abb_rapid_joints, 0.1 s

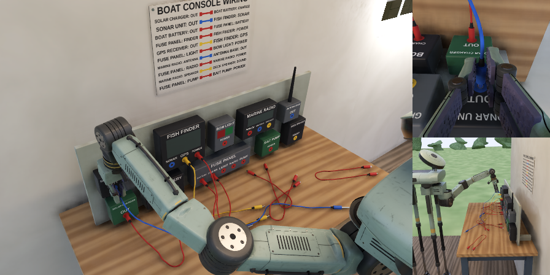R joints -71 103 73 60 -95 -97 7, 760 403 188, 24 0 -97, -2 100 0, 11. Torso joints 610. Base. Camera 52 596 853, 67 -48 -56, -58 -82 1
MoveAbsJ [-70.7,102.7,73.4,59.7,-95.1,-96.6,7.1], vmax, fine, tool0;
g_MoveTo 11.5;
Set_torso [610.2];
Set_base [0.0,0.0,0.0];

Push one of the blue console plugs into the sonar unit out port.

MoveAbsJ [-68.7,102.7,73.7,57.3,-94.3,-96.0,7.6], vmax, fine, tool0;
g_MoveTo 0.0;
Set_base [-0.2,-0.1,0.0];
